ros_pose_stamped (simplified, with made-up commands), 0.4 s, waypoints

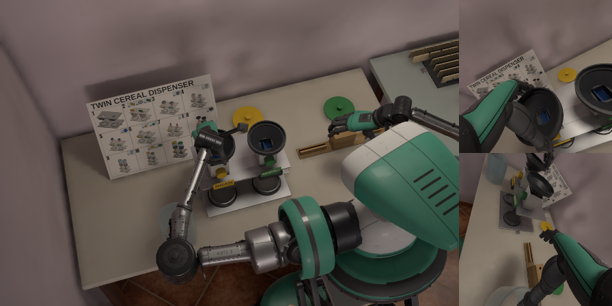R 380 -117 971, -2 0 -100, 56 83 -1, 96, tips 15 -30 113, 22 123 113, 4 124 115, -13 124 110, -29 118 91. L 451 315 1045, -1 -18 -98, -100 -6 3, 96, tips 15 19 120, 21 -110 122, 4 -111 123, -12 -108 121, -28 -101 104. Base. Camera -394 487 2464, 49 -12 -86, -28 -96 -2
right_pose: {position: {x: 0.3804, y: -0.1170, z: 0.9714}, orientation: {x: -0.295, y: -0.955, z: 0.003, w: 0.008}}
right_gripper: {position: 0.0960}
right_thumb: {thumb_x: 0.0146, thumb_y: -0.0298, thumb_z: 0.1129}
right_index: {index_x: 0.0216, index_y: 0.1230, index_z: 0.1134}
right_middle: {middle_x: 0.0038, middle_y: 0.1235, middle_z: 0.1147}
right_ring: {ring_x: -0.0128, ring_y: 0.1240, ring_z: 0.1103}
right_little: {little_x: -0.0289, little_y: 0.1184, little_z: 0.0911}
left_pose: {position: {x: 0.4506, y: 0.3147, z: 1.0455}, orientation: {x: 0.727, y: -0.680, z: 0.057, w: 0.071}}
left_gripper: {position: 0.0960}
left_thumb: {thumb_x: 0.0151, thumb_y: 0.0192, thumb_z: 0.1198}
left_index: {index_x: 0.0209, index_y: -0.1104, index_z: 0.1222}
left_middle: {middle_x: 0.0041, middle_y: -0.1113, middle_z: 0.1234}
left_ring: {ring_x: -0.0124, ring_y: -0.1077, ring_z: 0.1211}
left_little: {little_x: -0.0276, little_y: -0.1011, little_z: 0.1039}
base: {forward: 0.0000, left: 0.0000, turn_left: 0.000}

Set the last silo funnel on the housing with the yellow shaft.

right_pose: {position: {x: 0.3803, y: -0.1170, z: 0.9714}, orientation: {x: -0.295, y: -0.955, z: 0.003, w: 0.008}}
right_thumb: {thumb_x: 0.0145, thumb_y: -0.0300, thumb_z: 0.1127}
right_index: {index_x: 0.0215, index_y: 0.1230, index_z: 0.1134}
right_middle: {middle_x: 0.0039, middle_y: 0.1237, middle_z: 0.1146}
right_ring: {ring_x: -0.0127, ring_y: 0.1234, ring_z: 0.1101}
right_little: {little_x: -0.0292, little_y: 0.1195, little_z: 0.0898}
left_pose: {position: {x: 0.4496, y: 0.3143, z: 1.0434}, orientation: {x: 0.722, y: -0.684, z: 0.060, w: 0.087}}
left_thumb: {thumb_x: 0.0118, thumb_y: 0.0049, thumb_z: 0.1228}
left_index: {index_x: 0.0183, index_y: -0.0985, index_z: 0.1262}
left_middle: {middle_x: 0.0060, middle_y: -0.1042, middle_z: 0.1244}
left_ring: {ring_x: -0.0112, ring_y: -0.1000, ring_z: 0.1230}
